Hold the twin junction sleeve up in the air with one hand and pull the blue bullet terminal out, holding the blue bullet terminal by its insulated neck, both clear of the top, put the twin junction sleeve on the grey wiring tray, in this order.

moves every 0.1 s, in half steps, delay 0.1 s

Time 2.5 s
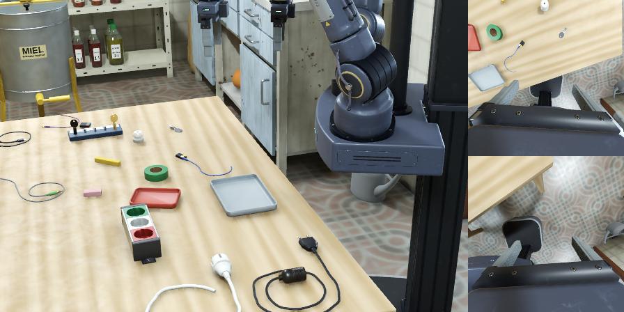C524 R532647780498600500514500599090e598546771 L483630706505600497521502598102e534552654

R487502442500498507460 L469556465493522483460
R482504436502498509460 L464564462491524482460
R479504428500498510463 L461570461489526481467
R479502424500498510500 L463572460489526481500
R480502423500498510500 L465574459490528480500
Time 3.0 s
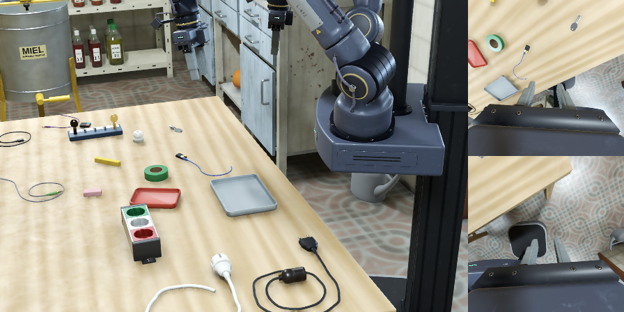C524 R528648765491600501513501599026e598546772 L474645698519597487540504591040e522560658

R482504421500498510500 L463576457490528480500
R480504423500498510500 L463578457490526480500
R481504427500498510500 L467580459490524483500
R481504434500498510500 L471580461491524484500
R484504442499498508500 L475576466492522486500
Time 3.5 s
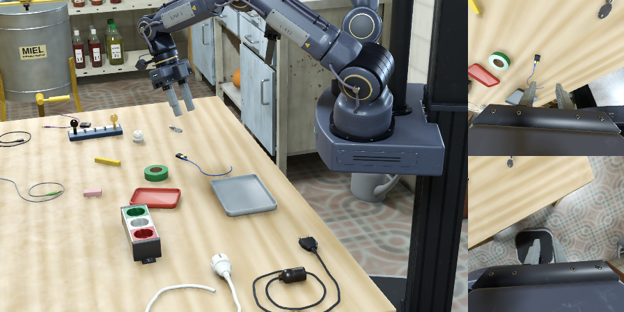C524 R522650746482598501511501599024e590546774 L464667687531591472562503579040e506578663

R488502450499498508500 L483568470494516489500
R490502456 L491558477497510492500
R492502466501500504500 L498542484498506497500
R495500476 L500530490499504498500
R498500487500500503500 L504516495
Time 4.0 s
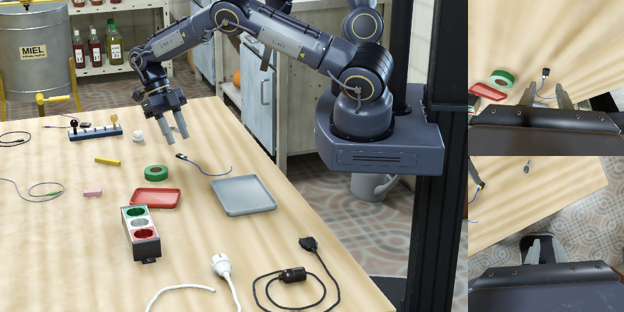C524 R518651734477597501510501600024e580547774 L461683681535587465571500571040e499593666

R500500493 L503506498
L502500499
R502498499
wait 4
R504498499
L504498499
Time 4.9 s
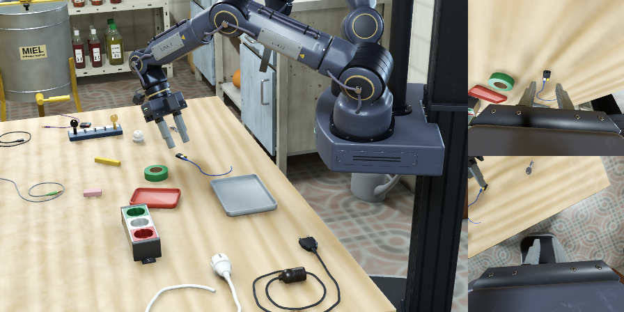C524 R518651733476597501510501600024e579547774 L461684681535587465571500571040e499594666

hold
hold
hold
L503508498
L506516495499502498500
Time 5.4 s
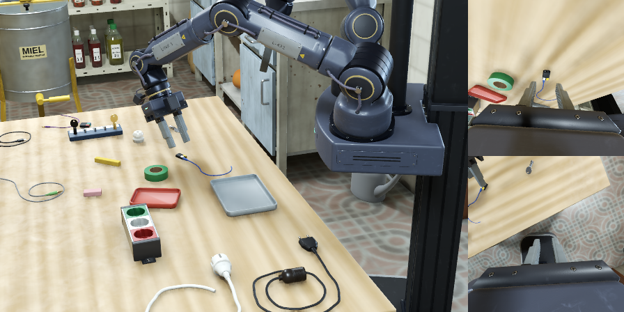C524 R518650733476597501510501600024e580547774 L461684681535587465571500571040e499593666

L510522493
L508522494498502501500
L505520494
L504516495500500500460
L505512496500500500500
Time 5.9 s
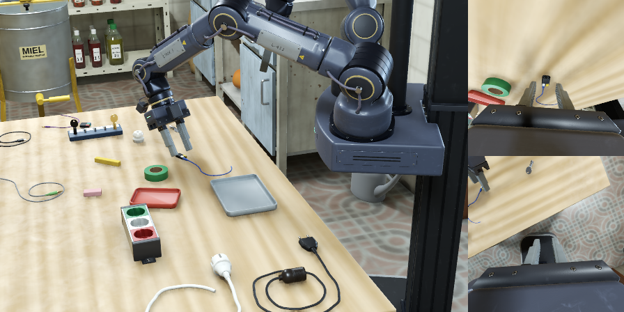C524 R518650733476597501510501600024e580547774 L463690679535586464572500570040e498595666

L505508496
L503504498
hold
hold
hold
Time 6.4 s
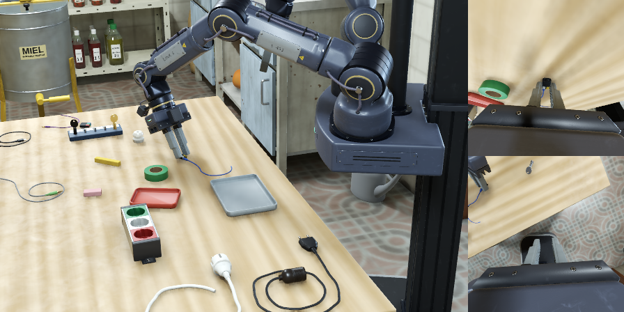C524 R518650733476597501510501600024e580547774 L463691679535586464572500570016e498596666

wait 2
R496500478500498503500 L506482498500496500500
R490500456500498507500 L511464494500490500500
R483500433500498510500 L519456489501482502500
R480502415501498512500 L527458485501476502500
R475506402501498512500 L531460482500470500500
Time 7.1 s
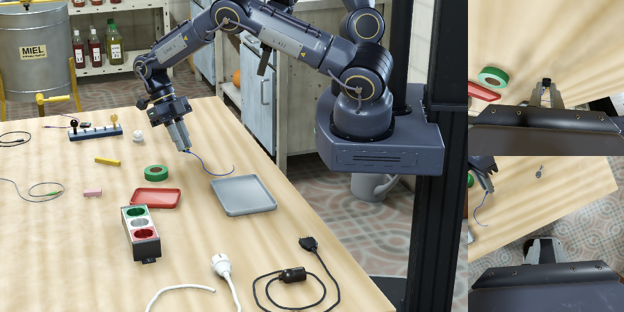C524 R515651720470595501508501600024e569547770 L466684677538587468563501578016e500588662

R473506396501496514500 L534462482500468500500
R469508391499496516500 L536462481500466500500
R468508389499496516500 L537464480501464502500
R468510392501498514500e434522414 L537468480501464502500
R466514391501496514500e441528410 L537468480500464500500
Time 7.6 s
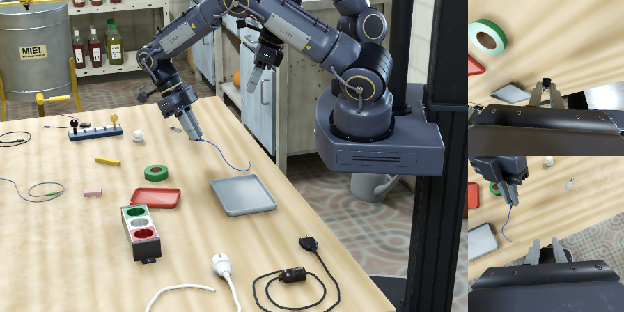C524 R507653695460592501505502600024e553550754 L474675673544587480539501592016e504579655

R466518396499496516500e449530408 L537470483500466500500
R463520403499496516500e461532410 L534474485498468501500
R464524417500498513500 L529478486500472503500
R466528438500498510500 L525482487500476500500
R473526463 L518486491500482500500
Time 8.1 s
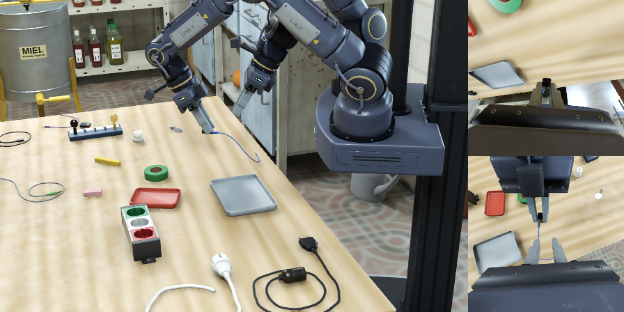C524 R497659670449586500503501600024e540558730 L483669668547588494511501599016e511569647

R481522481 L514490495500488500500
R489512496 L509492498
R496506498 L506496501500498500500
L504498502
hold
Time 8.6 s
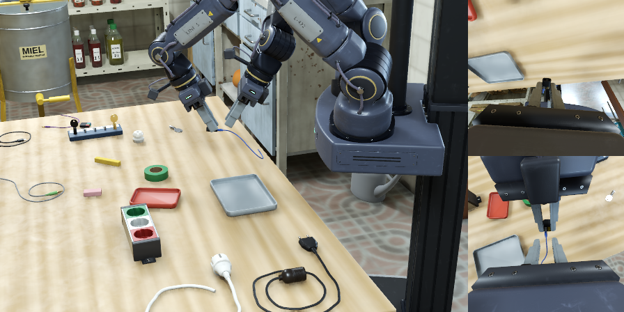C524 R493663665448585500503501600024e537562724 L485667667548588497503501600016e513567644

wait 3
R502498503
hold
R502498503
hold
hold
R494510502500500503500
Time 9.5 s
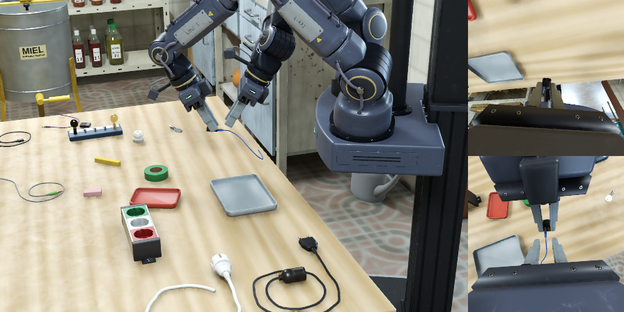C524 R493663666448585500502502600024e537562724 L485667667548588497503501600016e513567644

R488520501
R486522501 L501498502
R488520501500502500476
R491514502
R496510501
